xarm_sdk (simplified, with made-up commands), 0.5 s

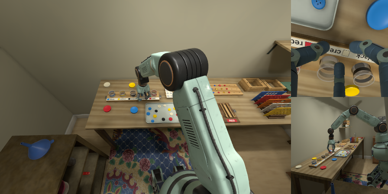R 550 161 86, 3 1 -100, 35 94 2, 35, tips 0 -25 147, 22 13 147, -22 12 146. Base. Camera 47 201 734, 61 -7 -79, -12 -99 0
arm.set_servo_cartesian([550.2, 161.4, 86.3, 178.6, 1.5, 159.4])
arm.set_gripper_position(207)
arm.move_thumb(0.0, -25.4, 146.8)
arm.move_index(21.8, 12.7, 146.8)
arm.move_middle(-22.0, 12.4, 146.3)
base.move(0.0, 0.0, 0.0)

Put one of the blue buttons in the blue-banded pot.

arm.set_servo_cartesian([494.2, 113.9, 43.0, 180.0, -0.1, 170.1])
arm.set_gripper_position(210)
arm.move_thumb(0.0, -25.2, 146.6)
arm.move_index(22.0, 12.8, 146.5)
arm.move_middle(-21.5, 12.4, 146.5)
